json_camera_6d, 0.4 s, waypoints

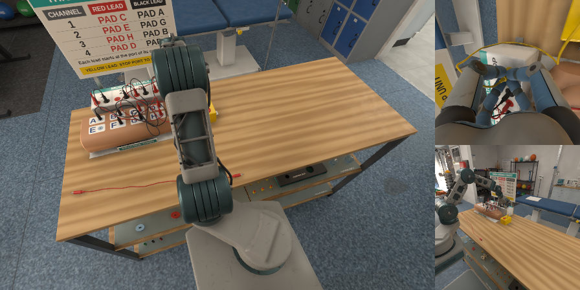R -180 -269 889, -16 6 99, -48 87 -13, 6, tips 0 -15 155, 10 0 153, 0 10 153, -16 0 155. Base. Head -18 56. Camera 1526, 0 -56 -83
{"arm": {"position": [-0.180, -0.269, 0.889], "rotation": [0.860, 0.498, 0.112, -0.485, 0.865, -0.129], "gripper": 0.006, "thumb": [0.000, -0.015, 0.155], "index": [0.010, 0.000, 0.153], "middle": [0.000, 0.010, 0.153], "ring": [-0.016, 0.000, 0.155]}, "base": [0.000, 0.000, 0.000], "head": [-0.316, 0.975]}

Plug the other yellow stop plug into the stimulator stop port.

{"arm": {"position": [-0.180, -0.269, 0.888], "rotation": [0.857, 0.502, 0.113, -0.488, 0.862, -0.136], "gripper": 0.000, "thumb": [0.000, -0.008, 0.152], "index": [0.000, 0.000, 0.148], "middle": [0.000, 0.001, 0.148], "ring": [-0.003, -0.001, 0.148]}, "base": [0.000, 0.000, 0.001], "head": [-0.314, 0.974]}
